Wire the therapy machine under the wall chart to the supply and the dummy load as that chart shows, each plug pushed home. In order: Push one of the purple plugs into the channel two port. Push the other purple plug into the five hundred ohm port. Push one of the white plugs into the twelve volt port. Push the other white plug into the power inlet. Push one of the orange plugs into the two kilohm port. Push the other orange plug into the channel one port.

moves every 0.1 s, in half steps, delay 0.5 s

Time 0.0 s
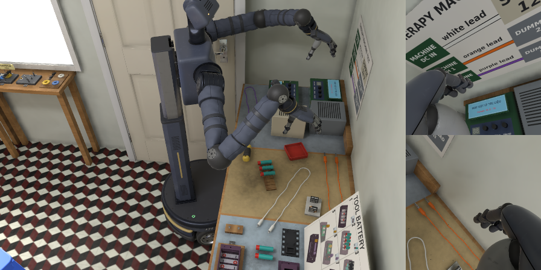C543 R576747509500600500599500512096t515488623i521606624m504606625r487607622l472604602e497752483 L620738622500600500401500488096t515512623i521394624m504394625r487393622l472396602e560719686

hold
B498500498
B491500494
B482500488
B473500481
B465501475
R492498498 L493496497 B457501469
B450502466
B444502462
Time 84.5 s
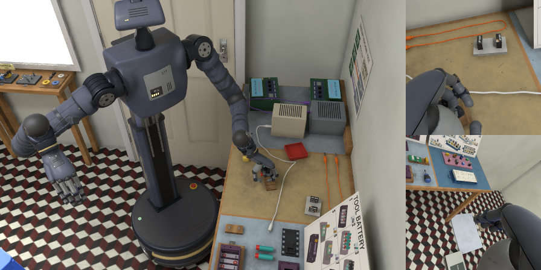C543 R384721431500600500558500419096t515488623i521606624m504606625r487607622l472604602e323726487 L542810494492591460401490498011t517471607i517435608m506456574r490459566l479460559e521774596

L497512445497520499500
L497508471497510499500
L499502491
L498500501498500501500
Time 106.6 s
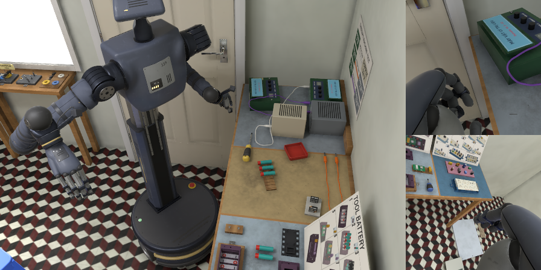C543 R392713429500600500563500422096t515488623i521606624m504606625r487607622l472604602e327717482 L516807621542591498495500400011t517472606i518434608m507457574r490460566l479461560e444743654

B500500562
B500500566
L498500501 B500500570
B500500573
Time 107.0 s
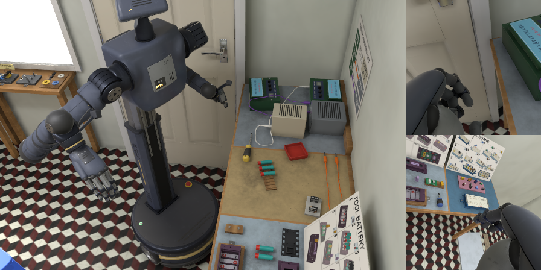C543 R413713426500600500573500432096t515488623i521606624m504606625r487607622l472604602e340717471 L509807633542591503509500400011t517472606i518434608m507457574r490460566l479461560e434743655

B500500576
B500500578
B500500581
B500500582
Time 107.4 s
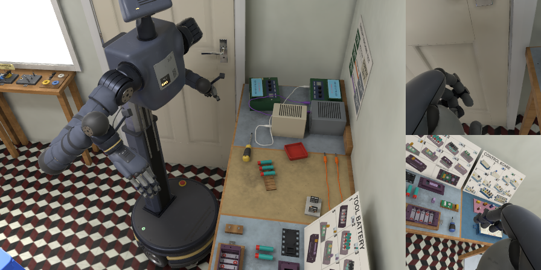C543 R442713426500600500585500447096t515488623i521606624m504606625r487607622l472604602e361717457 L497807648541591511528500404011t517472606i518434608m507457574r490460566l479461560e419743656

R501500502 B500500583
B500500584
B500500585
B500500584
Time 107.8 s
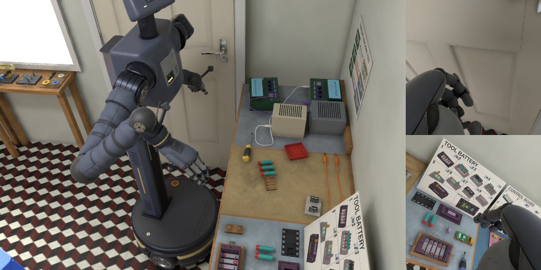C543 R477713435500600500595500468096t515488623i521606624m504606625r487607622l472604602e390717445 L478807663537591521549500413011t517472606i518434608m507456574r490460566l479461560e401743652

B500500583
B499500582
B499500580
B500500577
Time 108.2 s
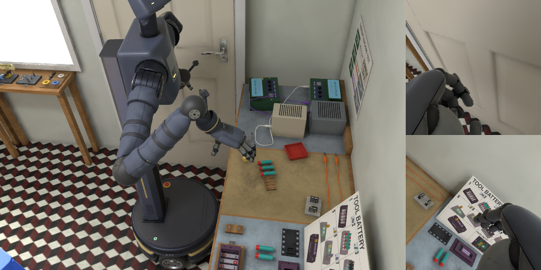C543 R512713453500600500600500493096t515488623i521606624m504606625r487607622l472604602e425717441 L454807673530591529570500428011t517472606i518434608m507457574r490460566l479461560e383743644

B500500574
B500500571
B500500568
B500500564
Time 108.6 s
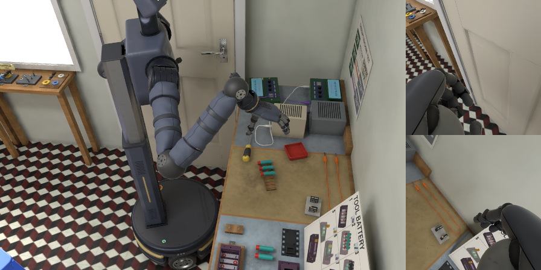C543 R540713479500600500598500519096t515488623i521606624m504606625r487607622l472604602e459717445 L429807678522591536586500448011t517472606i518434608m507457574r490460566l479461560e367743631

R499498498 B500500559
B500500554
B500500550
B500500544
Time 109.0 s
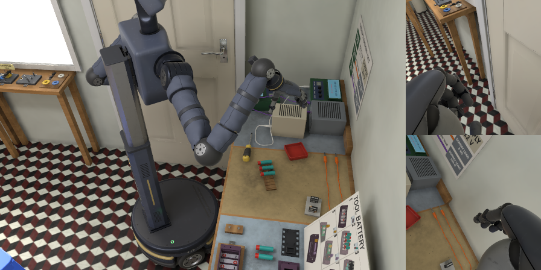C543 R559713507500600500592500540096t515488623i521606624m504606625r487607622l472604602e488717457 L407807676513591540595500469011t517472606i518434608m507457574r490460566l479461560e356743617

L501500502 B500500538
R499500498 B500500532
B500500527
B500500521
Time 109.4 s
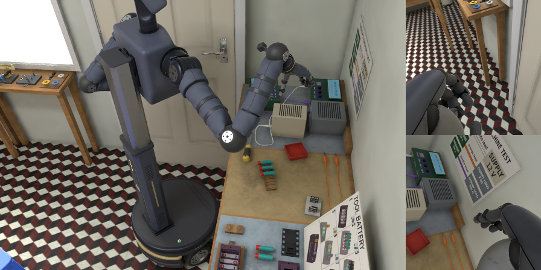C543 R570713532500600500583500556096t515488623i521606624m504606625r487607622l472604602e509717470 L389807671506591542599500486011t517472606i518434608m507457574r490460566l479461560e350743603

R499500498 B500500514
B500500507
R499500498 B503500504
B514500510
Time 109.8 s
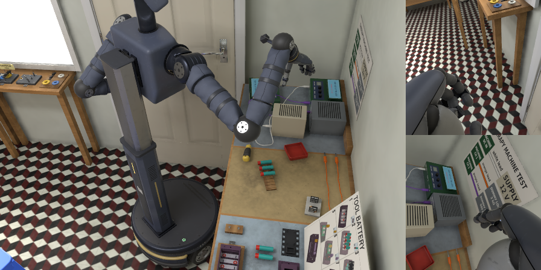C543 R574713548500600500576500565096t515488623i521606624m504606625r487607622l472604602e522717481 L379807667501591542600500497011t517472606i518434608m507456574r490460566l479461560e348743594

B529501521
R509504511 B543501530
B551502535
B554502537
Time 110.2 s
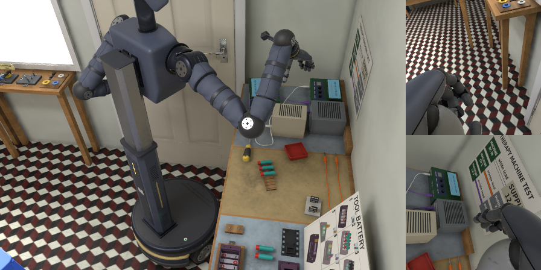C543 R575713553500600500574500568096t515488623i521606624m504606625r487607622l472604602e526717486 L376807665500591542600500501011t517472606i518434608m507457574r490460566l479461560e347743591

R499498503 B550502534
L495500496500500500500 B540501526
B525500517
R492496488 L497500495 B510500507
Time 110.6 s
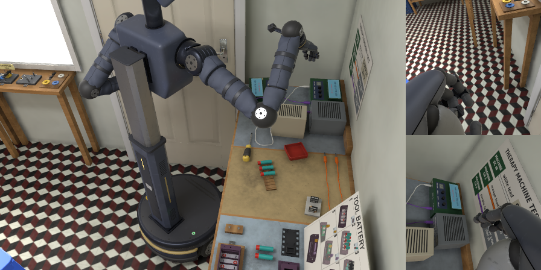C543 R586713573500600500569500573096t515488623i521606624m504606625r487607622l472604602e539717500 L380807671497591542600499508011t517472606i518434608m507457574r490460566l479461560e355743594

hold
hold
hold
R502502506
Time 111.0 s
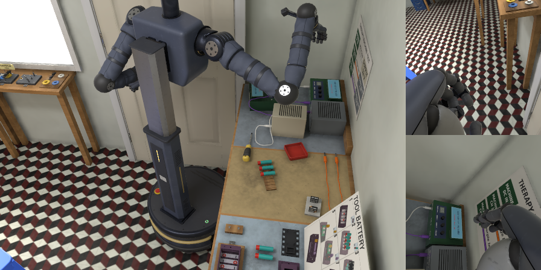C543 R600713605500600499561501579096t515488623i521606624m504606625r487607622l472604602e562717528 L385807681492591541598500518011t517472606i518434608m507457574r490460566l479461560e368743602

hold
hold
hold
hold
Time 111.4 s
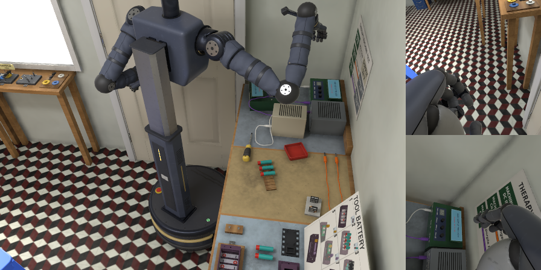C543 R600712604500600500561500579096t515488623i521606624m504606625r487607622l472604602e564717531 L385807681492591541598500518011t517472606i518434608m507457574r490460566l479461560e370743603

hold
hold
Rt500496499i500505498m500502499r500501500
Rt500488495i500514493m500509495r500506497l500502498
